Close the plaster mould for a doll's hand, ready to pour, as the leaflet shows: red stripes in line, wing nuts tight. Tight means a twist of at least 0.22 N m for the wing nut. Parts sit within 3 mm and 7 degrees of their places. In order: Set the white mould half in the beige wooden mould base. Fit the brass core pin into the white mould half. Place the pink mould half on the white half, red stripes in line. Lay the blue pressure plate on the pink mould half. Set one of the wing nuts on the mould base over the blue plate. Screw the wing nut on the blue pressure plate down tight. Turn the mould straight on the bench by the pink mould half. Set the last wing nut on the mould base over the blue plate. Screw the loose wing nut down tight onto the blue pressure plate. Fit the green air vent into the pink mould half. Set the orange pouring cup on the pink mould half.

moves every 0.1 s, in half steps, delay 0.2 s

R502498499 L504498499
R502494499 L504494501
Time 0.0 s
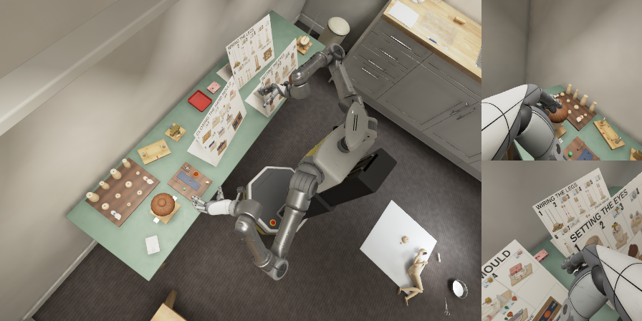C567 R582786449430566471495536593103t509490633i525612635m507613635r489613631e674748503 L512773308468568566588497546103t509510633i525388635m506387635r489387631e593794235

R504486499e500488500 L502484501e498486501
R504474501e502476499 L502472501e498474501
R504462501e500464500 L504460499e500462500
R502452501e500456500 L504452499e496456499
R502444499e500450500 L502444499e491448498
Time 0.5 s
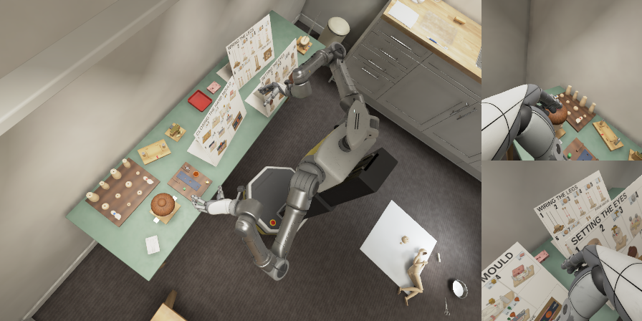C567 R582783449430566471495536593103t509490633i525612635m507613635r489613631e674746503 L512769309468568566589497546103t509510633i525388635m506387635r489387631e592791235

R502450499e500454500 L502448499e494452500
R504452499e500456500 L504452499e498454501
R504454499e500456500 L504454501e500456500
R504454499e500456500 L504454501e498454501
R502454499e500458500 L502454499e498456501
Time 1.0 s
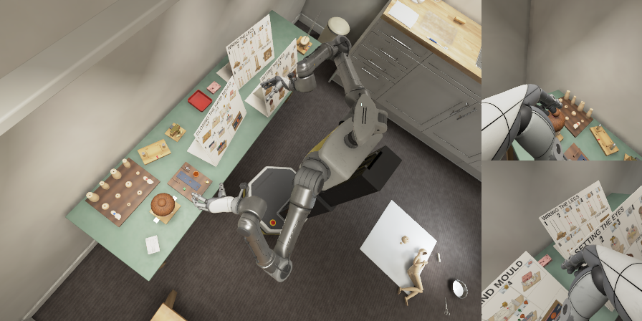C567 R582770449430566471495536593103t509490633i525612635m507613635r489613631e674734503 L512756308468568566589497546103t509510633i525388635m506387635r489387631e592779235

R502454499e500458500 L502454499e498456501
R502456501e500458500 L502454499e498456501
R504458501e500458500 L504456501e500458500
R504456501e500456500 L504454501e500456500
R504452499e500454500 L504452501e498454501
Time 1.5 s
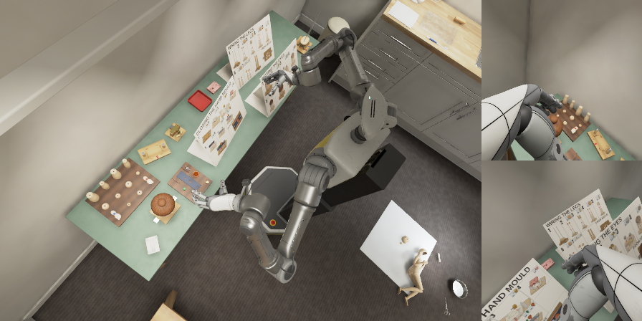C567 R582758449430566471495536593103t509490633i525612635m507613635r489613631e674722503 L512745308468568566589497546103t509510633i525388635m506387635r489387631e592768235

R502452499e498456501 L504452499e498454501
R502454499e498456501 L504454499e498456501
R502460499e500460500 L502460499e502460501
R504470501e500466500 L502470499e507468502
R504482501 L504480501e503480503
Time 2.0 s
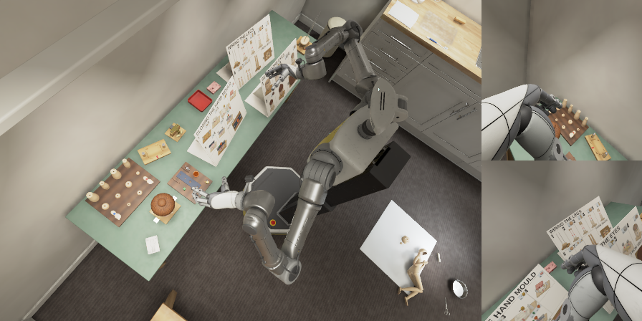C567 R582748449430566471495536593103t509490633i525612635m507613635r489613631e674711503 L512734308468568566589497546103t509510633i525388635m506387635r489387631e592756235

Le500492500
hold
hold
hold
hold
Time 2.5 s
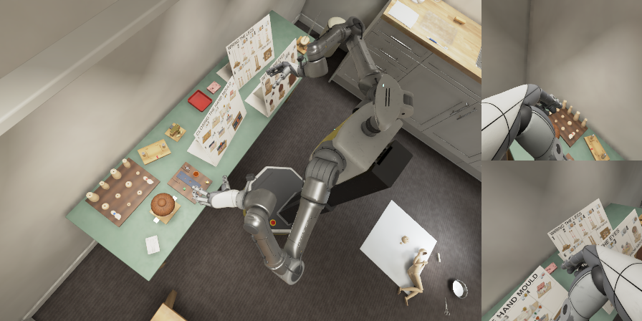C567 R582744449430566471495536593103t509490633i525612635m507613635r489613631e674706503 L512730309468568566588497546103t509510633i525388635m506387635r489387631e593752235

R504498499 E509501
E533504
E566507
E597510
E614512
E610512
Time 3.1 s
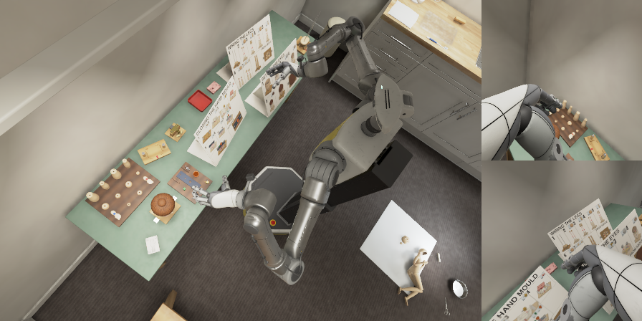C567 R582744449430566471495536593103t509490633i525612635m507613635r489613631e674706503 L512730309468568566588497546103t509510633i525388635m506387635r489387631e593752235

E586510
hold
hold
hold
hold
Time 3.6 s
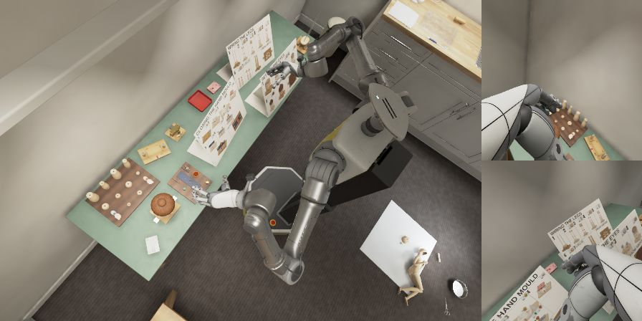C567 R582744449430566471495536593103t509490633i525612635m507613635r489613631e674706503 L512730309468568566588497546103t509510633i525388635m506387635r489387631e593752235

hold
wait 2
B500501501
B502507503
L503498499 B506516506
B510526510
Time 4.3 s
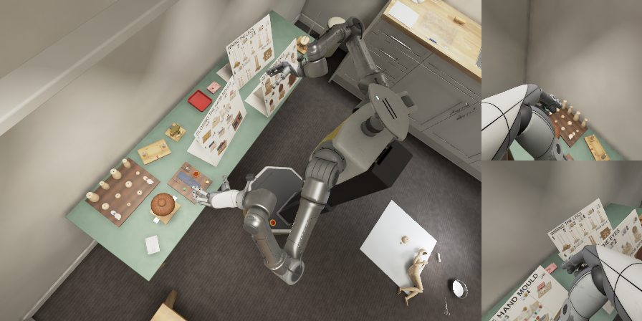C567 R582744449430566471495536593103t509490633i525612635m507613635r489613631e674706503 L512730308468568566588497547103t509510633i525388635m506387635r489387631e593752235

B513535514
B515543518
B517550521
B519556523
B521562525
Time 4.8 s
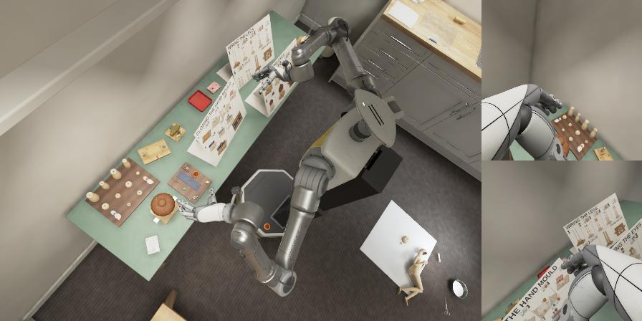C567 R565744439432565468491536593103t509490633i525612635m507613635r489613631e654706496 L501730296465568564586497550103t509510633i525388635m506387635r489387631e583752225

B522565527
B523567528
B523567527
B523567527
B522564526
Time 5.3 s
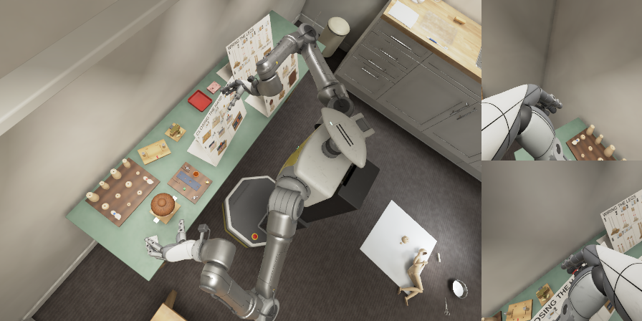C567 R523744410435566461482536592103t509490633i525612635m507613635r489613631e611706478 L474730261459568561581497559103t509510633i525388635m506387635r489387631e566752202

B520560525
B519555522
B517548520
B514540517
B511532513
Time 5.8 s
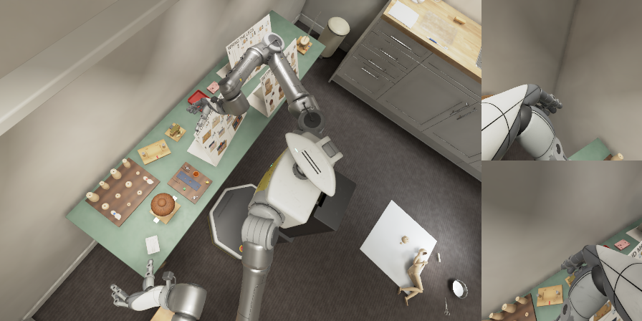C567 R492744383439566456474536590103t509490633i525612635m507613635r489613631e570706456 L455731230454568557576496565103t509510633i525388635m506387635r489387631e550752177

B508523509
B505513505
hold
hold
hold
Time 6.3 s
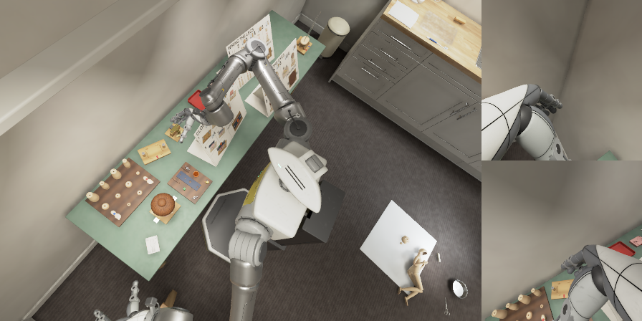C567 R476744368441566454470535589103t509490633i525612635m507613635r489613631e552706445 L446731214452568555573496568103t509510633i525388635m506387635r489387631e544752164

hold
hold
hold
hold
hold
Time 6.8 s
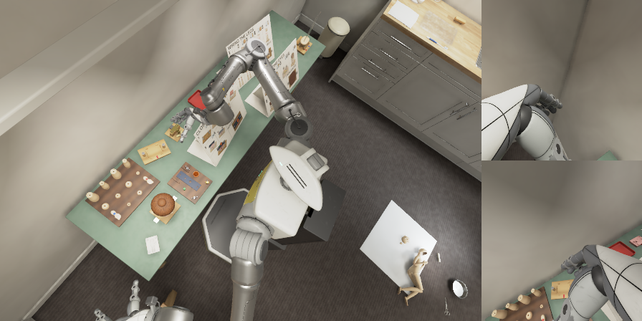C567 R477744368440566454470536589103t509490633i525612635m507613635r489613631e551706444 L446730214452568555573496568103t509510633i525388635m506387635r489387631e543752165

hold
E485504
E457513
E421525
E391534
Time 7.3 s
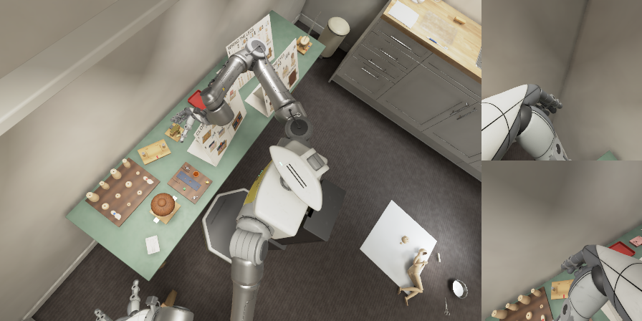C567 R477744368440566454470536589103t509490633i525612635m507613635r489613631e552706445 L447730215452568555573497568103t509510633i525388635m506387635r489387631e543752165

E375539
E377539
E396533
E429523
hold
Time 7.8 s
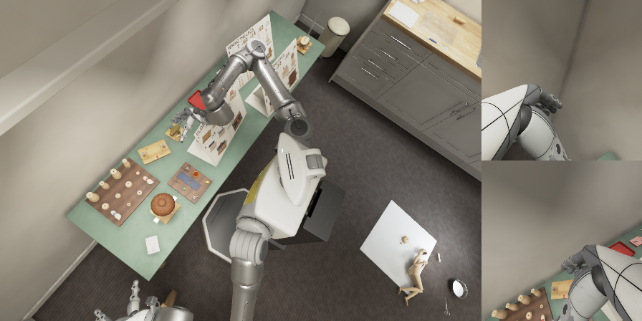C567 R477744368440566454470536589103t509490633i525612635m507613635r489613631e551706445 L447730214452568555573497568103t509510633i525388635m506387635r489387631e543752165

hold
hold
hold
hold
hold
hold
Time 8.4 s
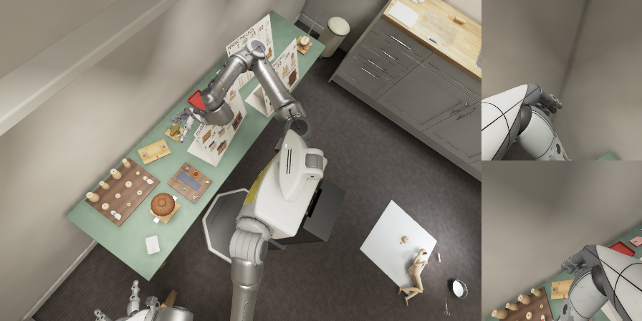C567 R477744368440566454470536589103t509490633i525612635m507613635r489613631e551706445 L447730214452568555573497568103t509510633i525388635m506387635r489387631e543752165

Ri499500500m500497500
Ri497500500m499479497r499486501
Ri494500500m499449481r499458493
Ri493500499m500441454r500435464
Rm501460451r501449445
Rm501486466r502475454
hold
Rr501499493
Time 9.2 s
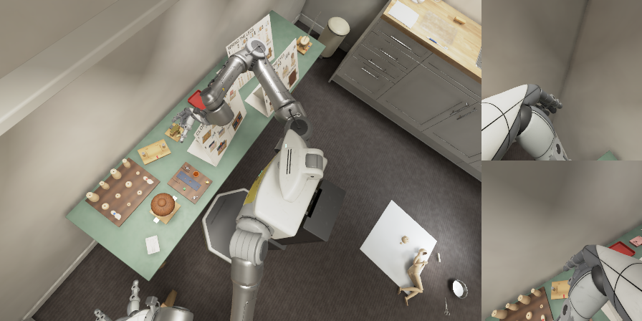C567 R477744368440566454470536589074t509490633i517612634m506549593r488547598e551706445 L447730214452568555573497568103t509510633i525388635m506387635r489387631e543752165

Rr500500495
hold
Li498500500m499510500r500504501
Li495500500m499537491r499525499
Li493500500m499558467r499561478
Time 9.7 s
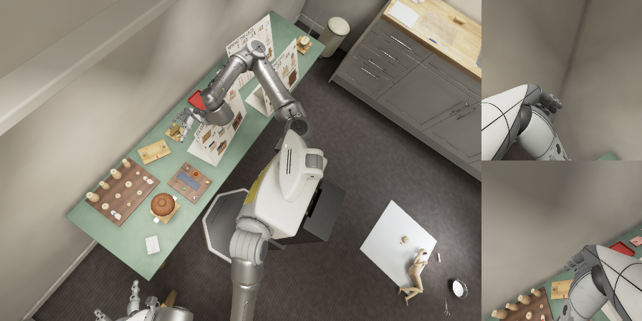C567 R477744368440566454470536589073t509490633i517612634m506547581r489543572e551706445 L447730214452568555573497568103t509510633i525388635m506387635r489387631e543752165

Li494500500m501550450r500563450
Lm501527460r502538444
Lm501507478r502510463
Lm501502492
Lm500500496r500500496
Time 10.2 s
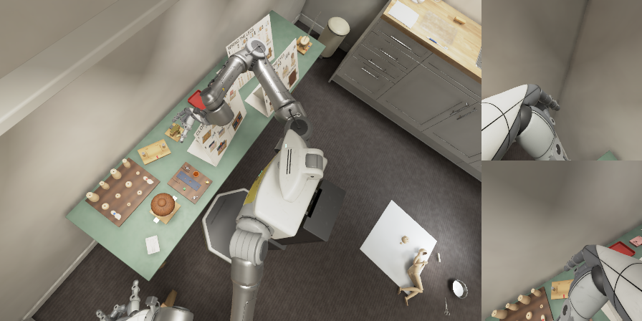C567 R477744368440566454470536589073t509490633i517612634m506547581r489543572e551706445 L447730214452568555573497568075t509510633i518388635m506450594r488454596e543752165

hold
hold
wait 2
R506500497498500498500
R509506489494498497500
R515512480487494492500
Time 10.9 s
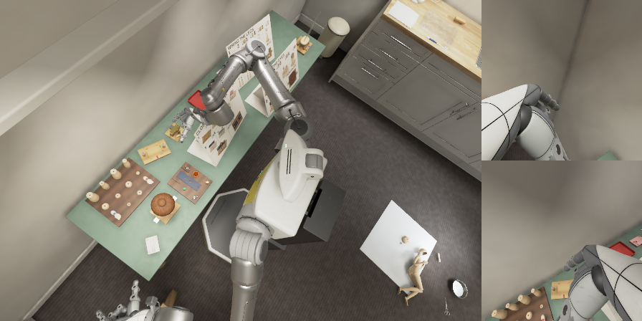C567 R477744368440566454470536589073t509490633i517612634m506547581r489543572e551706445 L447730214452568555573497568073t509510633i517388634m507453581r489456571e543752165

R524516470480492489500e506510503
R531516461472490486500e511508507
R538514450465488483500e513514508
R542510440457488480500e515524506
R547504433450490475500e515530508
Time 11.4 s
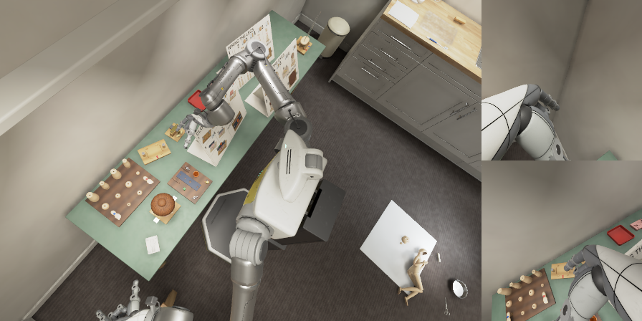C567 R481747362448563442470550581073t509490633i517612634m506547581r489543572e552708445 L447730214452568555573497568073t509510633i517388634m507453581r489456571e543752164

R551490426442490474500e519534507
R552476424433492471500e523536509
R547454427425496470500e530538512
R538436436417502469500e534542510
R522414451411510468500e538544511
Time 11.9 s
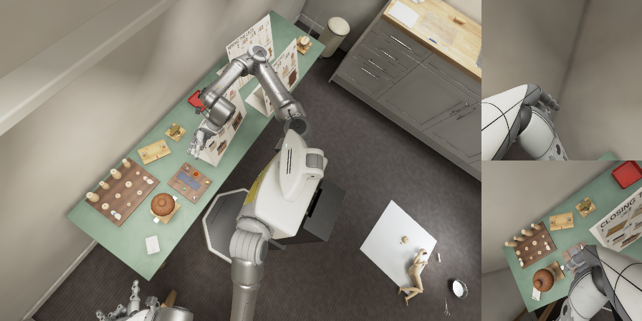C567 R495744341466535412483589542073t509490633i517612634m506547581r489543572e556715447 L447730214452568555573497568073t509510633i517388634m507453581r489456571e544752165

R502400471406518464500e537548507
R477390497404526461500e537552505
R451390529402534459500e541552506
R426402565401544457500e545554506
R405426604403554453500e547560502
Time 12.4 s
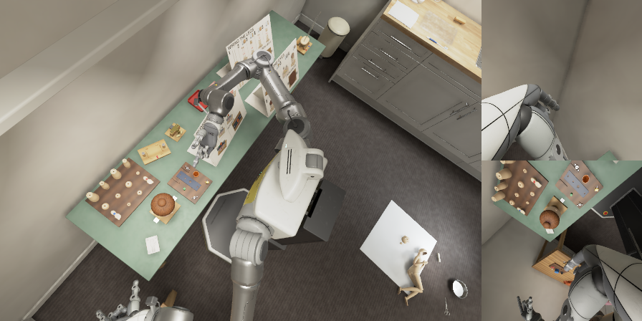C567 R494718332453476415514593466074t509490633i517612634m506547581r489543572e564724449 L447730214452568555573497568073t509510633i517388634m507453581r489456571e543752165

R393460636406562448500e548560499
R389496663409566440500e546558498
R397524676410566436500e540554495
R415540675408564434500e531546494
R436552666408558430500e523538493
